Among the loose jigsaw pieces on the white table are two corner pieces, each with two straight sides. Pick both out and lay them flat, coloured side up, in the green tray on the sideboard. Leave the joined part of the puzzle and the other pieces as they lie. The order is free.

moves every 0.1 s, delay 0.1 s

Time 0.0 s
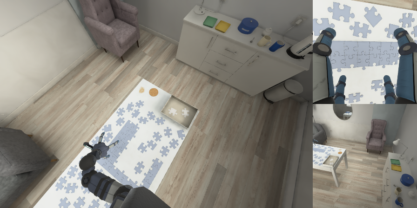C569 R406707251488594532597504525150t500414647i586500647m500586647r414500647e465639198

hold
R500503500
R500509500e500509500
R501517500e500518500
R500523500e501522500
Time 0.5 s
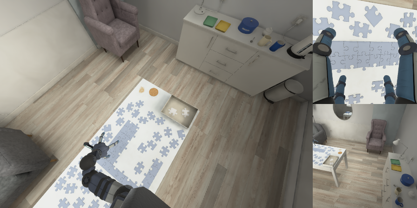C569 R406707251488594532597504525150t500414647i586500647m500586647r414500647e466639198

R500526500e501521500
R500524500e501521500
R500521500e501521500
R500517500e500521500
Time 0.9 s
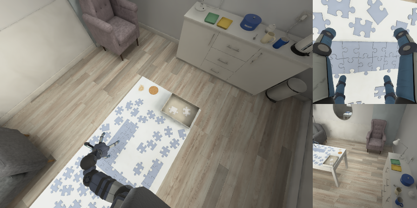C569 R406708251488594532597504525150t500414647i586500647m500586647r414500647e466639198

R500511500e498518500
hold
hold
hold
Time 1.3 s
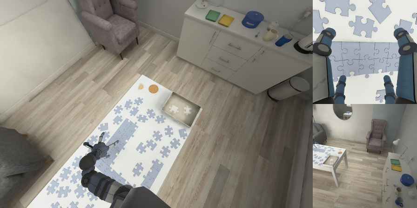C569 R406706251488594532597504525150t500414647i586500647m500586647r414500647e465639198

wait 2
Ri502500499r498500499
Ri509500496r491500496
Ri514500493r486500493
Ri522500487r478500487
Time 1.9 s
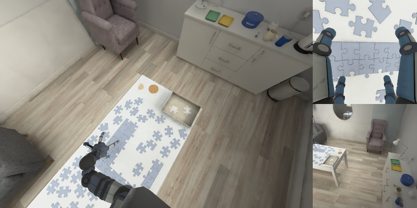C569 R406707251488594532597504525150t500414647i593500643m500586647r407500643e465639198

hold
Ri513500491r487500491
Ri508500493r492500493
hold
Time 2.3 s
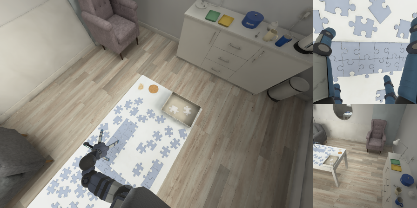C569 R406707251488594532597504525150t500414647i612500632m500586647r388500632e465639198

hold
R500497501500495504500t500503500i502500499m500497500r498500499
R500493502499491508500t500507500m500494500
R503491501499489510500t500509500m500491500
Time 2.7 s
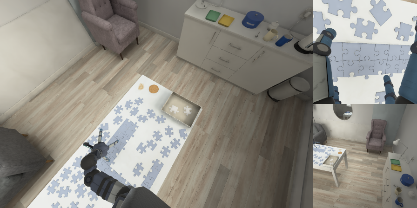C569 R406705252481593531595509531149t500418647i616500628m500582647r384500628e471639196

R501489500501488511500t500510500m500490500
R501487498505488510500t500509500m500490500
R500486498509488508500t500507500m500490500
R500486499512488506500t500505500m500489500
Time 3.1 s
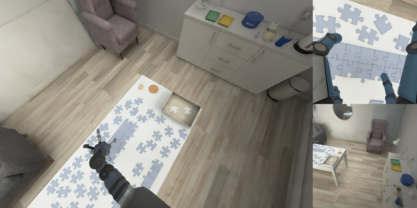C569 R406700252463587532585518549124t500430647i615500629m500570647r385500629e480638189

R500486500513489506500t500505500m500489500
R500487500514490505500t500506500m500489500
R500487500514490505500t500507500m500489500
R500487500514491504500t500508500m500489500
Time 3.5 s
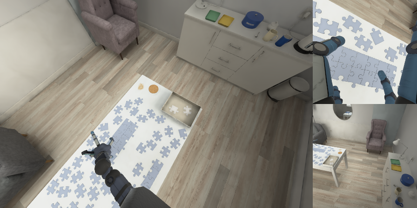C569 R405693252451576542575513565104t500437647i615500629m500556647r385500629e487636183

R500489500513492504500t500508500m500489500
R500493500508495503500t500508500m500489497
Rt500508500m500488493
Rt500507500m500488490
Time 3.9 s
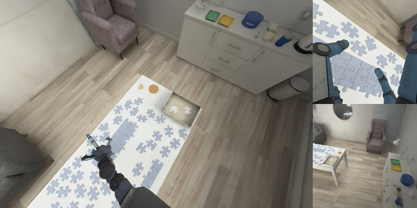C569 R405690252445569547569507572079t500447647i615500629m500542644r385500629e490635180

Rt500508500m500490489
Rt500509496m500496494
Rt500511492m500497496
Rt500511489 B501502500
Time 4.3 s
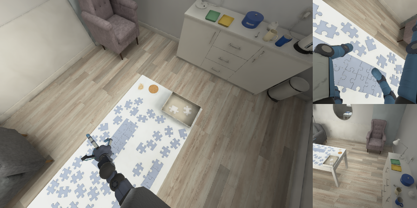C569 R405690252445569547569507572058t500459643i615500629m500533634r385500629e490635180

Rt500510491m500499500 B503510500
Rt500510497i498500501m500490495r502500501 B507523500
Rt500498501i499500500m500500499r501500500 B512537500
Rt500499498i501500499r499500499 B515548499
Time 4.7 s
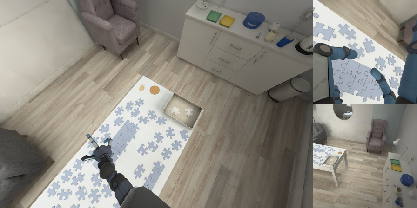C569 R405690252445569547569507572042t500469636i613500630m500527631r387500630e490635180

Rt500498498m500505502 B517553499
Rt500501497m500502501 B517554500
B516549500
B513540500
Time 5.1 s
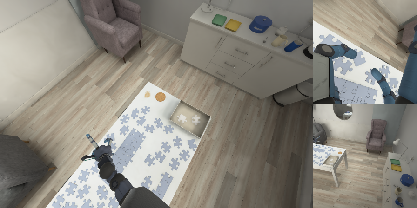C569 R405690252445569547569507572048t500468633i615500629m500531633r385500629e490635180

B509528500
B504514500
hold
hold
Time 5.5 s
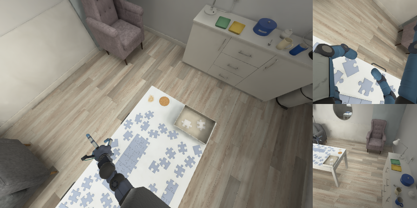C569 R405690252445569547569507572048t500468633i615500629m500531633r385500629e490635180

R500500500
hold
hold
R503510500501493490500
R506521499503485480500
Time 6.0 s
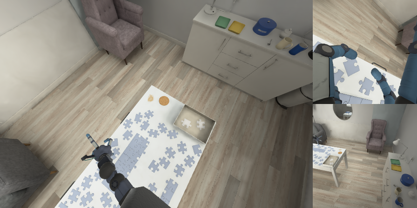C569 R405691252446570546568505573048t500468633i615500629m500531633r385500629e489636181

R506526500503480476500
R505529499501477475500
R503529501499476476500
R501529501498475477500
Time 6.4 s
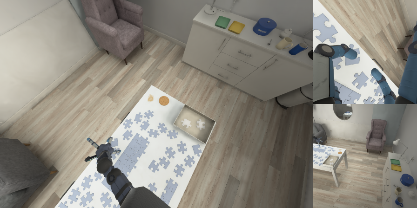C569 R408703251461586534540483590048t500468633i615500629m500531633r385500629e480638188

R501529501496474478500
R500529501495475480500
R500526501495477483500
R499521500495480486500
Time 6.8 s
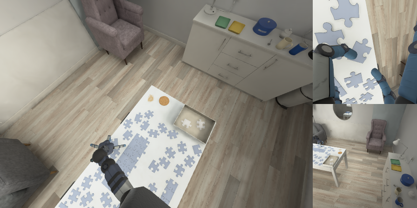C569 R409716251480596517498482598048t500468633i615500629m500531633r385500629e468639199

R499512500496488492500
R500504500498496497500
hold
hold
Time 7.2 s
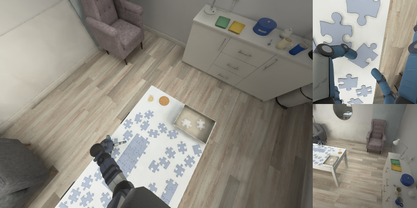C569 R409721251488599510481488597048t500468633i615500629m500531633r385500629e464638202

R501510503497500496500
R502520505494499492500
R500520506494499492500
R501518502494500494500
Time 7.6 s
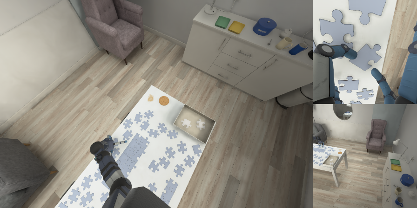C569 R410726252495600505479495598048t500468633i615500629m500531633r385500629e457637209

R500514500
R500510500499500499500
R501506499
hold
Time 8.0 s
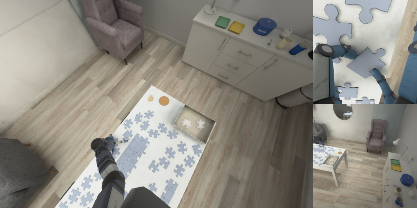C569 R410732253500600500479500598047t500468632i615500629m500531632r385500629e453635213

hold
Rm500501501
R501501500
R501500500t500501501m500499501
Rt500504501m500496501
Rt500504500m500495500
R500501499t500504500m500495500
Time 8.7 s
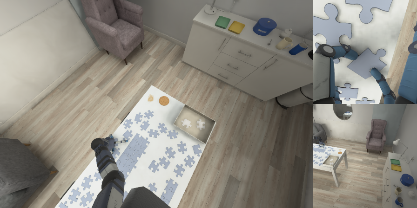C569 R410732253500600500479500598041t500471633i615500629m500528633r385500629e453635213

Rt500505500m500495500
Rt500501500i499500501m500499500r501500501
Rt500502499i496500504m500497498r504500504
Ri494500505r506500505
hold
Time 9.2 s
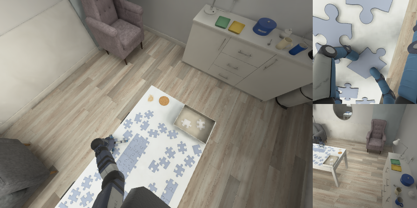C569 R410732253500600500479500598039t500473633i613500631m500527633r387500631e453635213

Rt500501499i496500503r504500503
Ri495500503r505500504
R500499500i495500504r506500504
R500494500
R501489500501500501500i497500502
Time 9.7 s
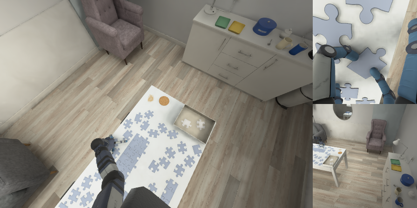C569 R410731253500600500479500598039t500472632i605500636m500527632r393500635e453635213

R502481500504500505500i499500501r503500502
R503474501507500508500
R505471501510503511500i499500500
R505470503511506513500i502500499
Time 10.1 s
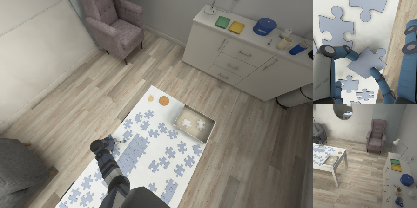C569 R411722253492599508480491598039t500472632i604500638m500527632r397500638e464638203

R508468504511508513500
R510466508511509513500i499500500
R513465511511510512500i500500499m501497499
R516464514511511512500i499500500
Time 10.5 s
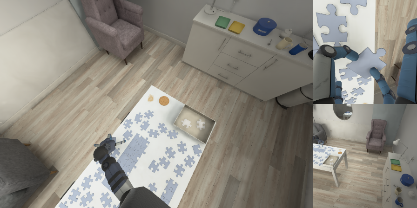C569 R414707256475593526496472596039t500472632i604500638m500527632r398500638e476639190

R520465518511512511500i499500500
R524467521511512509500
R524472522512512509500
R524478521513511508500
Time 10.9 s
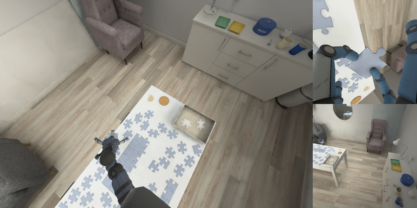C569 R423692265468583545517458589039t500472632i602500638m500527632r398500638e482637180

R524484521514510507500
R522488520513509506500
R514494512508506503500
R505498504
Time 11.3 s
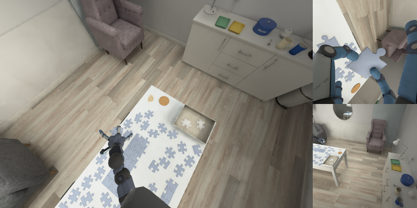C569 R433685273468570564534446577039t500472632i602500638m500527632r398500638e482635173

hold
hold
B501500500
B505500500
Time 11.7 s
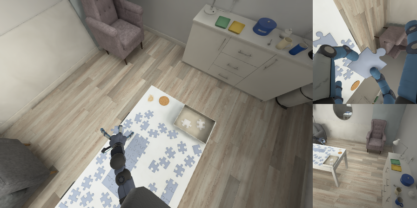C569 R433685274469569565535445576039t500472632i602500638m500527632r398500638e482635173

B511499500
B516498500
B522498500
B527498501
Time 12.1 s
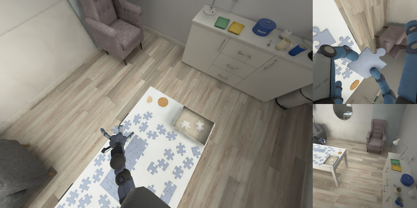C569 R433685274469569565535445576039t500472632i602500638m500527632r398500638e482635173

Rm499496499 B532498501
B537497501
B542497500
B547496500
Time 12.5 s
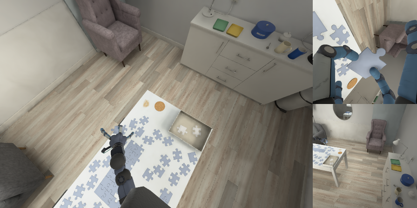C569 R433685274469569565535445576039t500472632i602500638m499527633r398500638e482635173

B551496501
B554496501
B558495501
B561495501
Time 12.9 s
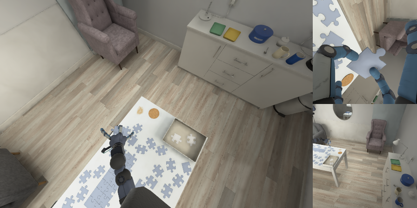C569 R433685274469569565535445576039t500472632i602500638m499527633r398500638e483635173

B564495501
B566495501
B569495501
B571494501
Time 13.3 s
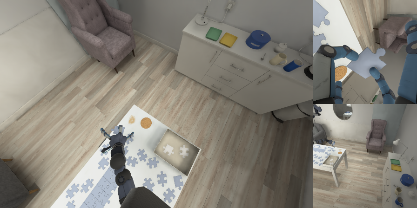C569 R433685274469569565535445576039t500472632i602500638m499527633r398500638e482635173

B572494501
B572494501
B573494501
B573494501
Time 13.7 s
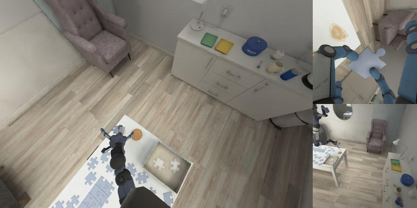C569 R433685274469569565535445576039t500472632i602500638m499527633r398500638e482635173

B573495501
B572495501
B571495501
Rm501497498 B569494501
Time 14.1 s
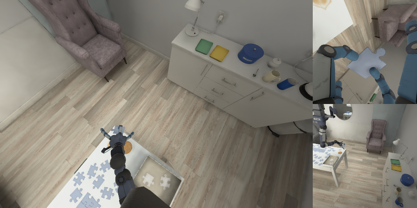C569 R433685274469569565535445576039t500472632i602500638m499527633r398500638e482635173

B567494501
B564495501
B561496501
B558496501
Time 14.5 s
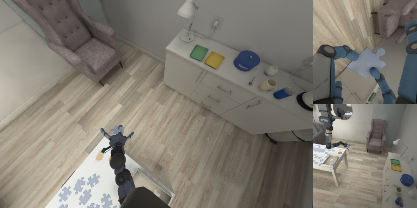C569 R433685274469569565535445576039t500472632i602500638m500527632r398500638e482635173

B555495501
B551496501
B547496501
B543497501
